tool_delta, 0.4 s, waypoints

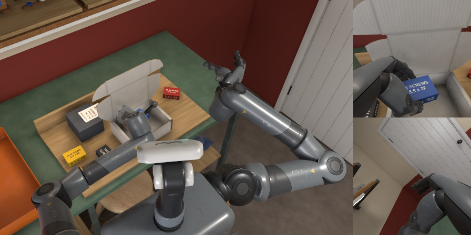R 204 751 914, -40 9 91, 91 -5 40, 96, tips 17 -13 122, 29 106 124, 6 107 125, -18 107 121. L -99 1026 866, 29 86 43, 82 0 -57, 47, tips 16 -15 123, 26 -79 125, 6 -79 124, -13 -42 57. Base. Camera 1167, 5 76 65, 100 -6 0

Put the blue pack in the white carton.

R500500500 L558508544485501525485t501486498i499508499m500506499r500500500 B500500500
